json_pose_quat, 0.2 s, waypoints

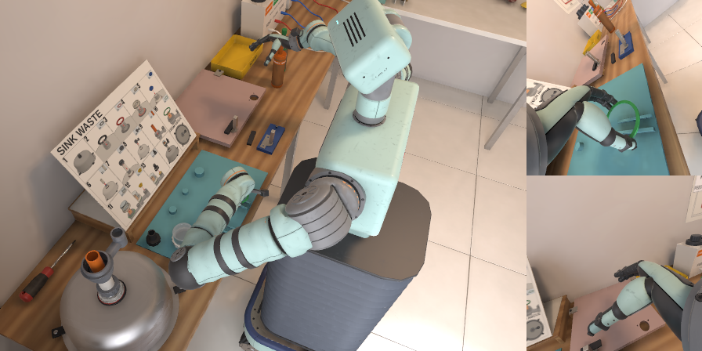R 421 -404 1057, 52 63 -57, 77 -64 0, 81, tips 13 -10 103, 18 89 104, 3 90 105. L 325 -18 817, 0 0 -100, -50 87 0, 64, tips 13 0 104, 20 -77 106, 5 -77 105. Base. Camera 30 681 1839, 19 -61 -77, -93 -37 6
{"right": {"position": [0.421, -0.404, 1.057], "rotation": [0.196, -0.804, -0.376, -0.417], "gripper": 0.081, "thumb": [0.013, -0.010, 0.103], "index": [0.018, 0.089, 0.104], "middle": [0.003, 0.090, 0.105]}, "left": {"position": [0.325, -0.018, 0.817], "rotation": [0.001, 0.259, -0.966, 0.001], "gripper": 0.064, "thumb": [0.013, 0.000, 0.104], "index": [0.020, -0.077, 0.106], "middle": [0.005, -0.077, 0.105]}, "base": [0.000, 0.000, 0.000]}

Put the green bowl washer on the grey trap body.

{"right": {"position": [0.422, -0.405, 1.057], "rotation": [0.198, -0.803, -0.374, -0.420]}, "left": {"position": [0.329, -0.004, 0.854], "rotation": [0.000, 0.260, -0.965, 0.001], "gripper": 0.050, "thumb": [0.013, -0.009, 0.106], "index": [0.020, -0.072, 0.106], "middle": [0.005, -0.072, 0.105]}}
